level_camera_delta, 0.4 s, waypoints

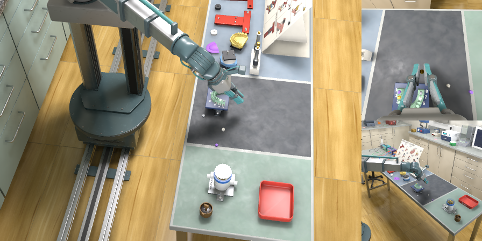R 193 1424 1163, 61 79 -5, -8 -1 -100, 10. Base. Camera 2367, -1 80 60, 100 1 0

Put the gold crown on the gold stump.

R447495560500484499498
